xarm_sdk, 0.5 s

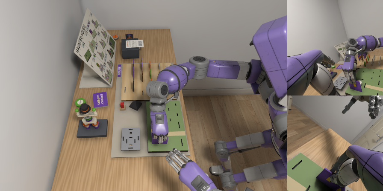R 568 79 87, 0 6 -100, -11 99 6, 0, tips 15 39 124, 23 54 125, 6 53 126, -11 43 56. L 498 248 230, 12 -56 -82, -70 53 -47, 96, tips 15 12 123, 21 -106 124, 4 -106 125, -13 -107 122. Base. Camera 629 485 887, 2 -62 -78, -100 -4 0
right.set_servo_cartesian([567.7, 79.1, 86.7, 176.3, 0.3, -173.5])
right.set_gripper_position(0)
right.move_thumb(14.7, 39.2, 124.4)
right.move_index(23.1, 54.0, 125.4)
right.move_middle(6.0, 53.2, 125.7)
right.move_ring(-10.8, 42.8, 55.8)
left.set_servo_cartesian([497.9, 248.2, 230.2, -149.9, -19.4, -138.0])
left.set_gripper_position(850)
left.move_thumb(15.1, 12.0, 123.1)
left.move_index(21.1, -105.7, 124.2)
left.move_middle(4.0, -106.2, 125.3)
left.move_ring(-12.5, -106.9, 121.6)
base.move(0.0, 0.0, 0.0)

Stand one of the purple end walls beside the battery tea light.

right.set_servo_cartesian([567.7, 79.0, 86.3, 176.3, 0.4, -173.5])
right.set_gripper_position(58)
right.move_thumb(14.7, 35.3, 124.7)
right.move_index(23.2, 57.8, 125.5)
right.move_middle(6.2, 57.3, 126.0)
right.move_ring(-10.8, 42.8, 55.7)
base.move(0.3, -0.1, 0.0)
